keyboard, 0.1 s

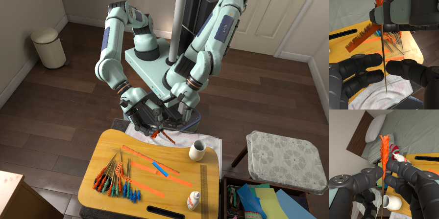R 30 718 455, 67 43 -61, -65 73 -20, 2, tips 0 -13 177, 15 12 178, -15 11 178. L 73 751 515, -45 82 -34, -81 -22 54, 3, tips 0 14 159, 15 -12 160, -15 -11 160. Camera 1325, 7 79 60, 100 -9 0

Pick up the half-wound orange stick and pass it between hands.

R> d3 f1 w1 k1 x2 L> d8 r15 w6 z18 thumb 0 4 0 index 0 -4 0 middle 0 -4 0
